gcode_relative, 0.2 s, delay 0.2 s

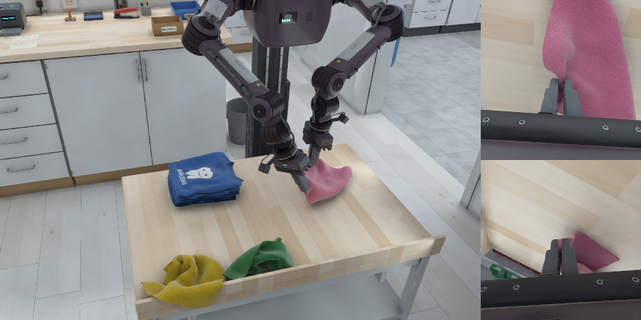R 606 -139 897, 19 42 -89, -85 -38 -36, 3. L 472 -52 894, -6 -5 -100, 100 5 -7, 7. Base. Camera 1559 -629 1713, -79 24 -56, 28 96 2

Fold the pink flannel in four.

T1 G91 G1 X3.8 Y-1.7 Z-4.2 A0.0 B0.0 C0.0 S0.0
T2 G91 G1 X3.4 Y0.6 Z-7.9 A-5.0 B6.3 C0.9 S7.1
